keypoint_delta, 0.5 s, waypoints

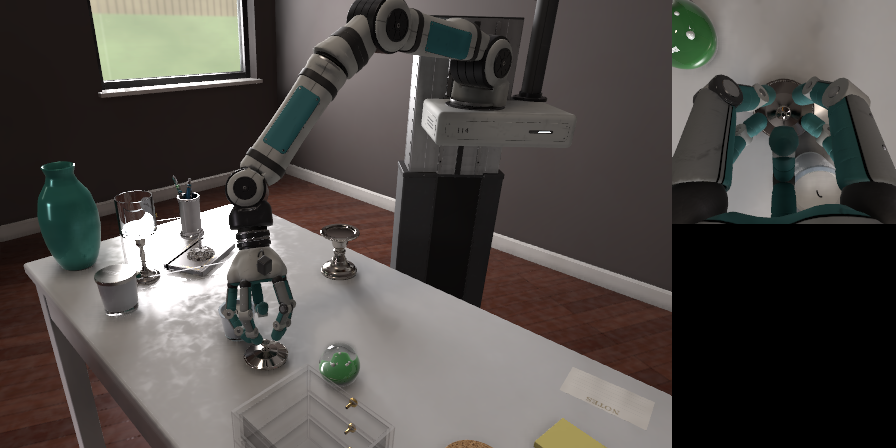R -112 510 676, 15 88 -45, -78 38 49, 33, tips 0 -27 146, 25 -8 147, 16 22 147, 12 -17 94, -25 -8 147. Camera 564, 1 41 91, 100 -3 0

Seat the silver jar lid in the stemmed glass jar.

R501515496497502503504499498t500501500i500500500m500500500r500500500l500500500
